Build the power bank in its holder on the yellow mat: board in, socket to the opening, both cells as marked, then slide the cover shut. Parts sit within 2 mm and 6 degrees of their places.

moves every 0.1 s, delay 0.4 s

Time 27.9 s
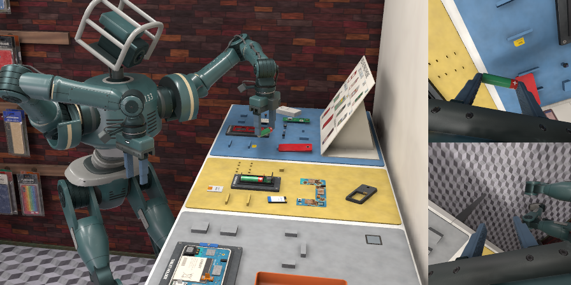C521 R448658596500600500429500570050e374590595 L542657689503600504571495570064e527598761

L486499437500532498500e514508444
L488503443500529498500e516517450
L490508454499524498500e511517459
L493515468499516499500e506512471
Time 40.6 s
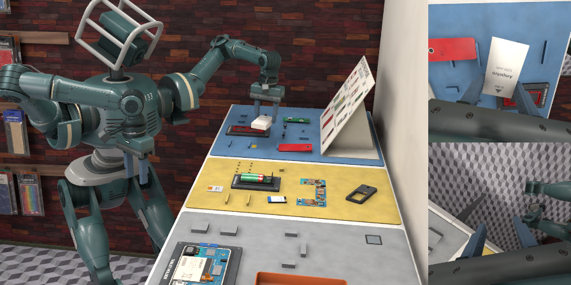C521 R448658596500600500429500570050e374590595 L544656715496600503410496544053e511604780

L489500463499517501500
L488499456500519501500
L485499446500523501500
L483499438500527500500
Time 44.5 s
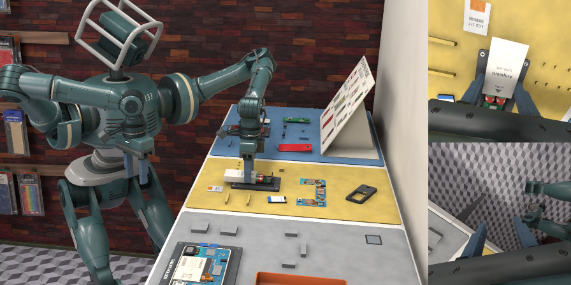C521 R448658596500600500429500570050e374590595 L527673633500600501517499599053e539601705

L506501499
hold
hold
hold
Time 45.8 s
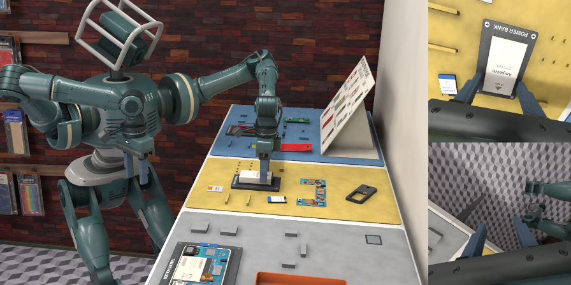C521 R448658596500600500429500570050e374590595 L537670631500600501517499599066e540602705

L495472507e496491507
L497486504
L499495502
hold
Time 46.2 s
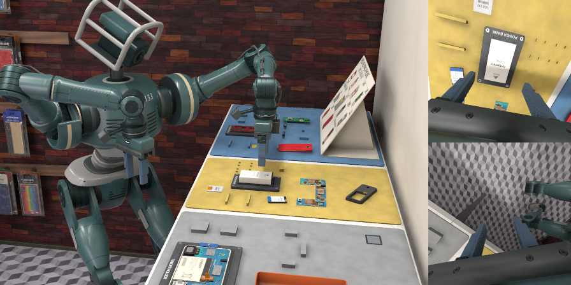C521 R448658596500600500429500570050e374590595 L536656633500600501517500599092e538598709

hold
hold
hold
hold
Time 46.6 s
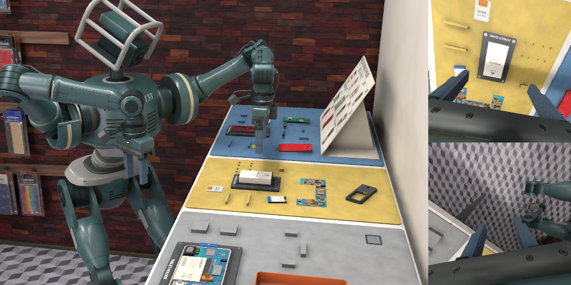C521 R448658596500600500429500570050e374590595 L534648635500600501517499599109e537595711

hold
hold
hold
hold
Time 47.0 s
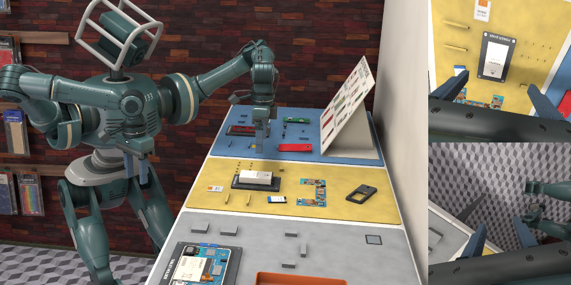C521 R448658596500600500429500570050e374590595 L534648635500600501517499599109e537595711

hold
hold
hold
hold
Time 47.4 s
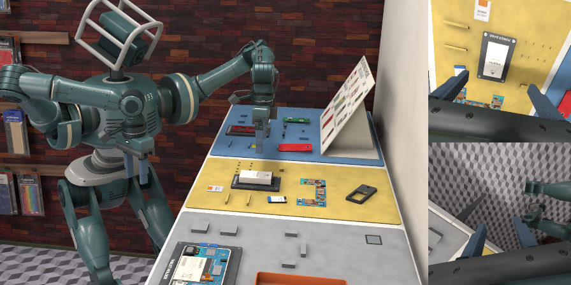C521 R448658596500600500429500570050e374590595 L534648635500600501517499599109e537595711

done
